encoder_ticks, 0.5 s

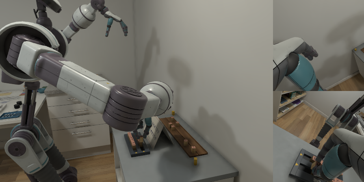R joints 80 45 -86 103 104 -98 -118, 493 -182 84, -3 1 -100, -100 6 3, 4, tips 22 40 153, 24 72 155, 9 56 78. L joints 18 89 37 123 90 -92 32, 480 462 584, 0 0 -100, -100 0 0, 119, tips 21 14 152, 30 -130 154, 6 -130 154. Torso joints 531. Base. Camera 278 -1091 619, 20 93 -30, 97 -22 -3
2959,2561,1066,3217,3232,930,704,4,22,40,153,24,72,155,9,56,78,2249,3058,2465,3449,3078,998,2417,119,21,14,152,30,-130,154,6,-130,154,531,0,0,2048

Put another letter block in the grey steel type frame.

2952,2559,1063,3216,3218,938,702,0,24,53,150,26,60,151,9,56,78,2249,3058,2465,3449,3078,998,2417,119,21,14,152,30,-130,154,6,-130,154,531,0,0,2048
